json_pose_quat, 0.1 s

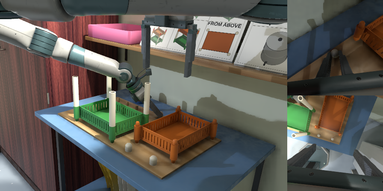R 483 -343 1095, 5 0 -100, -5 -100 0, 128. L 807 -151 789, 49 -41 -77, -65 -76 0, 24. Base. Camera -186 -693 1275, 80 50 -34, 55 -84 4
{"right": {"position": [0.483, -0.343, 1.095], "rotation": [0.000, 0.999, -0.023, 0.023], "gripper": 0.128}, "left": {"position": [0.807, -0.151, 0.789], "rotation": [0.117, 0.883, -0.325, 0.319], "gripper": 0.024}, "base": [0.000, 0.000, 0.000]}

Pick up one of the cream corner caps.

{"left": {"position": [0.803, -0.146, 0.795], "gripper": 0.000}}
